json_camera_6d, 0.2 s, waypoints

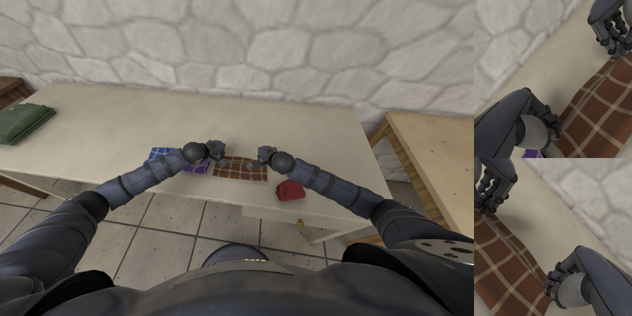R 111 22 723, -2 48 88, -17 -87 47, 0, tips 16 40 124, 21 51 126, 4 49 126, -13 47 121, -28 48 110. L -76 0 740, 5 49 87, -44 79 -42, 0, tips 15 -40 125, 22 -51 126, 3 -48 125, -13 -47 122, -28 -49 109. Base. Head -5 55. Camera 1454, 0 -57 -82
{"right": {"position": [0.111, 0.022, 0.723], "rotation": [-0.985, 0.139, -0.098, -0.169, -0.866, 0.471], "gripper": 0.000, "thumb": [0.016, 0.040, 0.124], "index": [0.021, 0.051, 0.126], "middle": [0.004, 0.049, 0.126], "ring": [-0.013, 0.047, 0.121], "little": [-0.028, 0.048, 0.110]}, "left": {"position": [-0.076, 0.000, 0.740], "rotation": [0.894, 0.365, -0.259, -0.444, 0.794, -0.415], "gripper": 0.000, "thumb": [0.015, -0.040, 0.125], "index": [0.022, -0.051, 0.126], "middle": [0.003, -0.048, 0.125], "ring": [-0.013, -0.047, 0.122], "little": [-0.028, -0.049, 0.109]}, "base": [0.000, 0.000, 0.000], "head": [-0.087, 0.959]}

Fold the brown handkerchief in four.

{"right": {"position": [0.112, 0.025, 0.742], "rotation": [-0.985, 0.141, -0.096, -0.170, -0.851, 0.498], "gripper": 0.000, "thumb": [0.016, 0.051, 0.120], "index": [0.021, 0.043, 0.123], "middle": [0.004, 0.046, 0.124], "ring": [-0.013, 0.047, 0.122], "little": [-0.028, 0.048, 0.110]}, "left": {"position": [-0.075, 0.003, 0.757], "rotation": [0.896, 0.364, -0.254, -0.442, 0.778, -0.447], "gripper": 0.000, "thumb": [0.016, -0.052, 0.121], "index": [0.020, -0.042, 0.122], "middle": [0.004, -0.046, 0.124], "ring": [-0.013, -0.048, 0.122], "little": [-0.028, -0.049, 0.109]}, "base": [0.000, 0.000, 0.000], "head": [-0.087, 0.959]}
